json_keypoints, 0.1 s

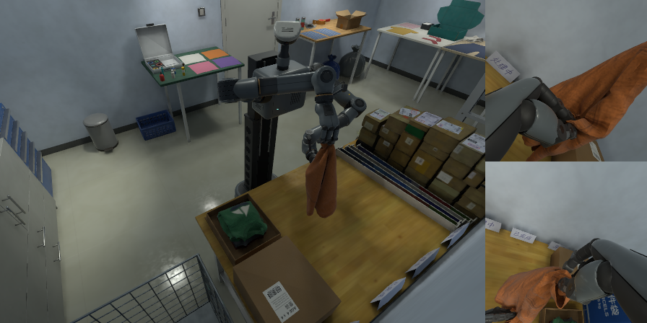R 572 -199 525, -5 2 -100, 91 -41 -5, 0, tips 21 51 120, 25 68 124, 6 51 126, -13 54 121. L 542 -169 285, 42 -91 -3, -91 -42 -2, 0, tips 17 -37 125, 24 -52 125, 6 -50 126, -13 -48 121. Base. Camera 1049 -859 1103, -63 38 -68, 52 85 0
{"right": {"points": [577.4, -201.2, 644.6, 562.6, -194.7, 525.3, 580.8, -202.8, 524.2], "thumb": [21.0, 51.1, 120.3], "index": [25.4, 67.8, 123.7], "middle": [5.6, 51.4, 126.5], "ring": [-13.2, 54.1, 121.0]}, "left": {"points": [492.1, -59.8, 289.6, 533.4, -172.8, 285.3, 551.5, -164.4, 285.7], "thumb": [16.9, -36.7, 124.8], "index": [23.9, -51.8, 125.3], "middle": [5.6, -50.2, 125.7], "ring": [-12.6, -47.8, 121.3]}, "base": [0.0, 0.0, 0.000]}

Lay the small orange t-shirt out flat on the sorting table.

{"right": {"points": [576.0, -201.6, 640.4, 562.3, -195.8, 520.9, 580.8, -203.4, 520.1], "thumb": [20.5, 68.2, 110.9], "index": [25.0, 57.2, 120.6], "middle": [5.6, 38.6, 119.6], "ring": [-13.1, 54.1, 121.0]}, "left": {"points": [513.8, -31.0, 306.8, 540.6, -148.2, 312.0, 559.6, -142.1, 313.1], "thumb": [20.9, -70.4, 110.0], "index": [21.8, -31.1, 116.0], "middle": [5.6, -39.6, 119.9], "ring": [-12.7, -48.6, 121.3]}}
